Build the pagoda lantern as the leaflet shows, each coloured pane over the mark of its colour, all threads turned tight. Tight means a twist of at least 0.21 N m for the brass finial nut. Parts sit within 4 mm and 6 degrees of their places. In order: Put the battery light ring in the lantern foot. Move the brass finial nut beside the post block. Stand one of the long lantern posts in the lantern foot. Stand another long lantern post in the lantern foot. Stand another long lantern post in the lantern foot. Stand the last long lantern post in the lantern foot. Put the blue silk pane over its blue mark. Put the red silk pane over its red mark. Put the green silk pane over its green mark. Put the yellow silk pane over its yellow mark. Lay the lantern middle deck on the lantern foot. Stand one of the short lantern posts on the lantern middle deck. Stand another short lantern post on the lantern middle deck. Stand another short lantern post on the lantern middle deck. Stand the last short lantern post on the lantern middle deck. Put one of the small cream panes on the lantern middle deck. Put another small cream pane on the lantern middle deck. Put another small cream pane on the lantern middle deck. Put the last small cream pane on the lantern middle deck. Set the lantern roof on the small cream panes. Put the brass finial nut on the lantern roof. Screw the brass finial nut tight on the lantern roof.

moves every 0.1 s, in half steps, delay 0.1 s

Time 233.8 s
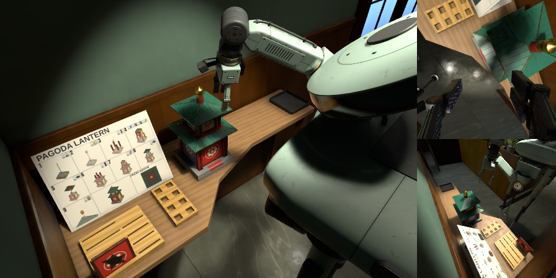C541 R510622438488597522486477596070e596606421

hold
hold
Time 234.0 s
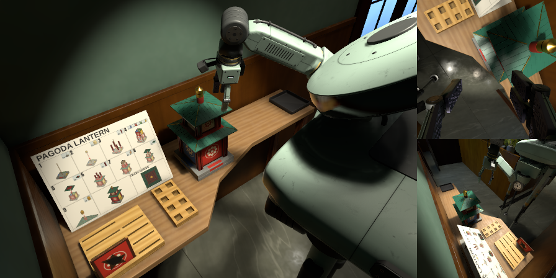C541 R510622438488597522486477596070e596606421

done
